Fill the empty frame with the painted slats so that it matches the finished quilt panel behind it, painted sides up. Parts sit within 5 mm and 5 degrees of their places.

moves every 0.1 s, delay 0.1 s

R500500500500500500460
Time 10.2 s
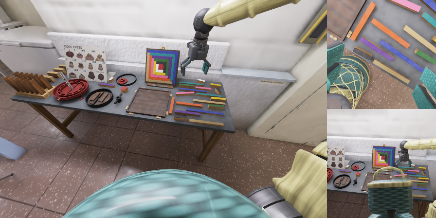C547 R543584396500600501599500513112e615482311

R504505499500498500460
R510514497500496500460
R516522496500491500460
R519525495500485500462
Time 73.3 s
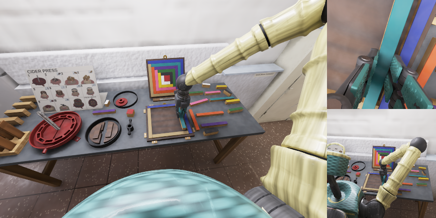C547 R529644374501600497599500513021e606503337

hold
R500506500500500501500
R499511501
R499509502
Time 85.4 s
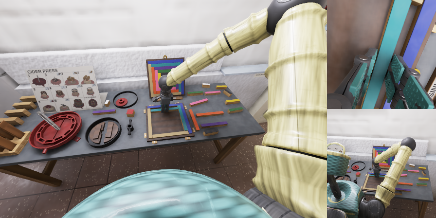C547 R503649393497599514488486598026e587512351

R499501514500500500500
R500501507
R500500502
hold
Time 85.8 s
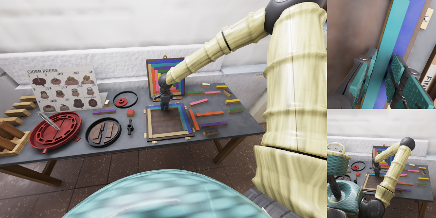C547 R502649396497599514488486598026e586513352

R499500500
hold
R500499500500500500504
R500498499
R500496498
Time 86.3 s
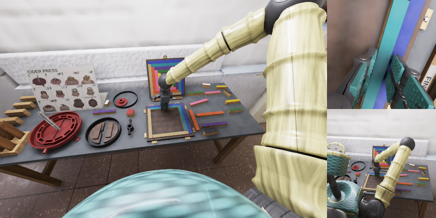C547 R503649396497599514488486598030e586512351

R501487499e508496495
R505477500e515492490
R521472498499500500500e528489484
R537474495498500499500e541490479
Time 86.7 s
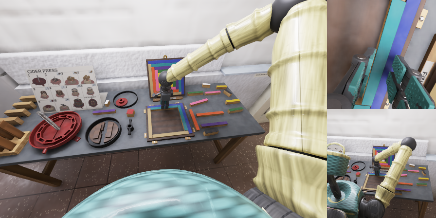C547 R503643396497599514488486598030e590510349

R547481493497500499500e547495477
R551491492e547500477
R553496492497500499500e546503476
R554499491497500499500e544506476
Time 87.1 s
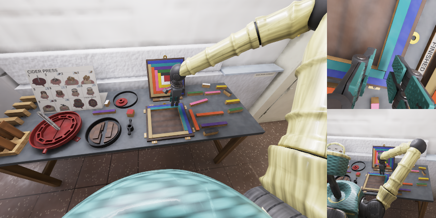C547 R525635392497599510487489599030e614508337

R553500492497500499500e544507475
R553500492e543508473
R553501492498500499500e541510472
R553500492497500498500e539511471
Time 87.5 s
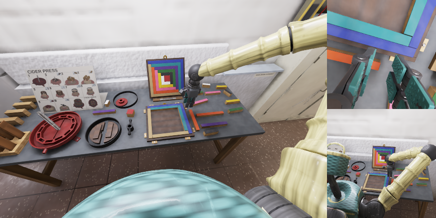C547 R549635389498600507487493599030e633512324

R553501492497500498500e538513470
R553503492497500499500e536515470
R552508492498500499500e533516472
R547513492498500499500e528517476
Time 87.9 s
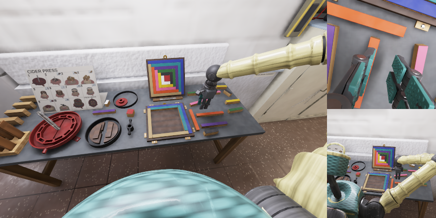C547 R572636385498600503487497599030e650519311

R531518495498500498500e515515490
R514519498
R503512500
R501503500
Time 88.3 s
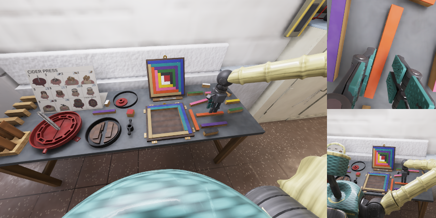C547 R583643383499600501487499599030e654524308

hold
R499500500
R498501500
R498509500499501500500
